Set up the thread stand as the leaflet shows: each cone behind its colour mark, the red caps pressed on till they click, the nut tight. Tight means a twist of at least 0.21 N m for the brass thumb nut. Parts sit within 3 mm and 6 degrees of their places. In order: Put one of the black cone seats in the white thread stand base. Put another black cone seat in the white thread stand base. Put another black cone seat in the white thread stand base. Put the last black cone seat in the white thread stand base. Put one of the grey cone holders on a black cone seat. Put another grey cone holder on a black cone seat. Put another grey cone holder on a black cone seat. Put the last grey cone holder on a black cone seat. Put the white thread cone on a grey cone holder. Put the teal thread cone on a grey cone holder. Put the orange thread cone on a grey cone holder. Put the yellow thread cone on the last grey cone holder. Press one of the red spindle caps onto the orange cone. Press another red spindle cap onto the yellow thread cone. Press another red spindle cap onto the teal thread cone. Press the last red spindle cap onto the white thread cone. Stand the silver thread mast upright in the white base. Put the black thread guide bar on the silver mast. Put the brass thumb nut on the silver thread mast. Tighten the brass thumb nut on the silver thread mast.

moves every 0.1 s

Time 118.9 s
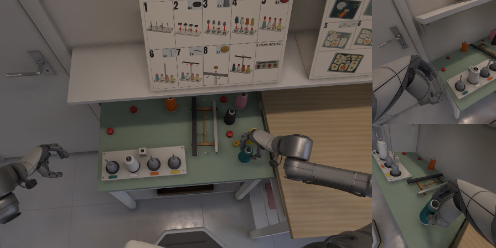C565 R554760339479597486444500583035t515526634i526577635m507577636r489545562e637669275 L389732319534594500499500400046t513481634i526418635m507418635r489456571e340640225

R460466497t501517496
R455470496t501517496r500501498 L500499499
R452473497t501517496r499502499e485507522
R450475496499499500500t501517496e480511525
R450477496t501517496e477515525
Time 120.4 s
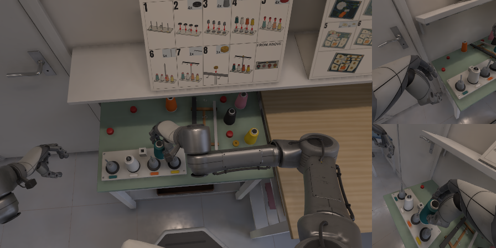C565 R470730334479597485442500582035t515526634i526577635m507577636r488547560e587690311 L389733319534594500499500400046t513481634i526418635m507418635r489456571e340640224

R446495494t501517496e445508513
R447497494t501517496e445506509
R447498494t501517496e445505506
R447500493t501517496e444503503
R447502493t501517496e445502499
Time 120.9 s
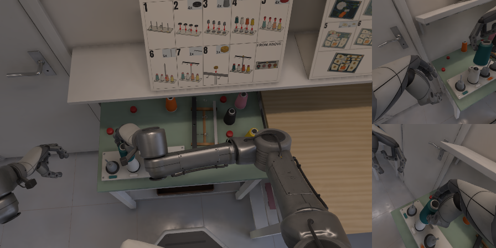C565 R443730332479597484442501582035t515526634i526577635m507577636r488547560e557692316 L389732319534594500499500400046t513481634i526418635m507418635r489456571e340640224

R449504494501501500500t501517496e447501496
R453506494t501517496e451500493
R465508496t501517496e464501492
R479509497t501517496e478502493
R492506498t501517496
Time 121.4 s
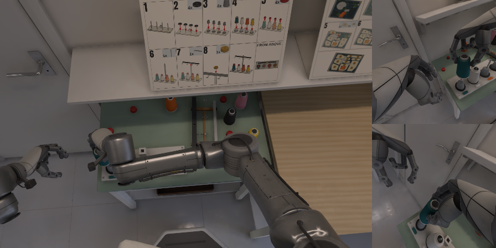C565 R420734330480597485443501582035t515526634i526577635m507577636r488547560e535693313 L389733319534594500499500400046t513481634i526418635m507418635r489456571e340640224

Rt501517496
R502499500t501517496
Rt501517496
Rt501517496
Rt501517496
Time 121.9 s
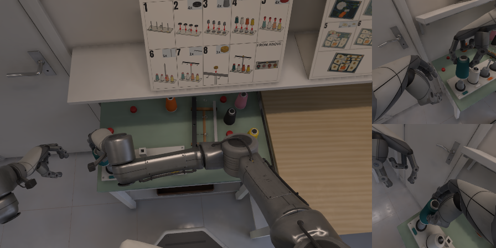C565 R420734330479597485443500582035t515526634i526577635m507577636r488547560e535693313 L389732319534594500499500400046t513481634i526418635m507418635r489456571e340640224

Rt501517496
Rt501517496
Rt501517496
R502499500t501517496m500491497
Rt501517496
Rt501517496
Rt501517496
Rt501517496
R501503499501500500500t501517496
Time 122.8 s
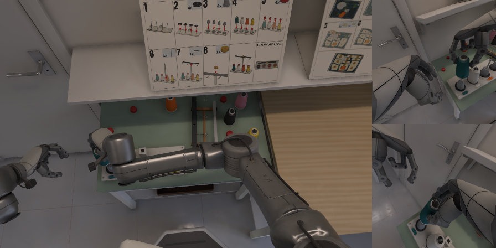C565 R420735330479597485443500582035t515526634i526577635m507577635r488547560e535693313 L389732319534594500499500400046t513481634i526418635m507418635r489456571e340640224

R501511499502500499500t501517496
R501522500t501517496
R501532500t501517496
R502538499t501517496e497513488
R502538499t501517496e496512488
